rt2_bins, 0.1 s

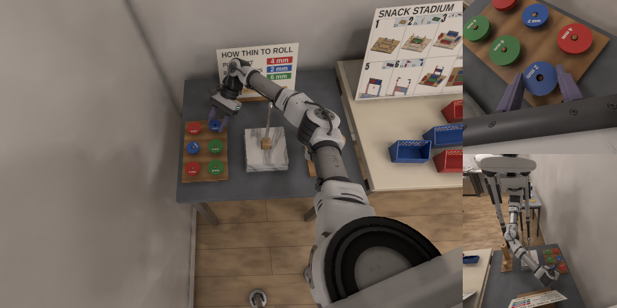R 802 74 39, -36 62 -70, 87 50 0, 48. Camera 306 130 809, 42 -8 -90, -35 -93 -8

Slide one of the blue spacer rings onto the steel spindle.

0 126 127 140 128 128 132 151
